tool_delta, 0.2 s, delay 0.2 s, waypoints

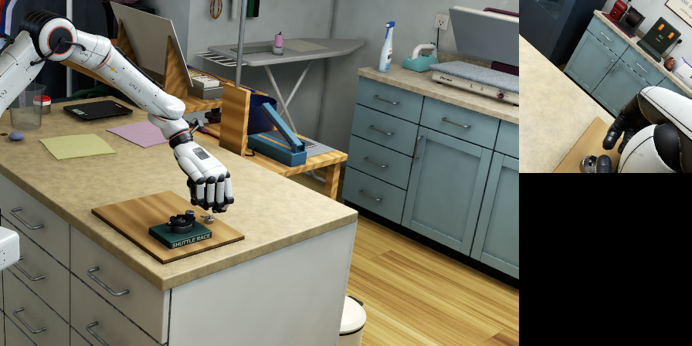R -55 814 1761, 7 100 -6, 79 -9 -61, 1, tips 24 50 154, 25 83 156, 9 62 105, -14 57 94, -30 56 85. Base. Camera 862, 3 36 93, 100 -10 0

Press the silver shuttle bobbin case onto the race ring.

R505499516500500500499t500500500i500500500m500500500r500500499l500500499 B500499500
